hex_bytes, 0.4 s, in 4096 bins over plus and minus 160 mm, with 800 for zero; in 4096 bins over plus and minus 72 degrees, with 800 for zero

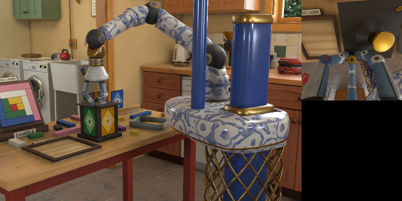R -212 280 1423, -1 100 5, 96 -1 26, 20, tips 0 -17 146, 16 9 146, -16 10 146. Base. Camera 441, 0 19 98, 100 0 0

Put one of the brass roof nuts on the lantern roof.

81380A7FE801818D48F69800800800800800800800800800800800800
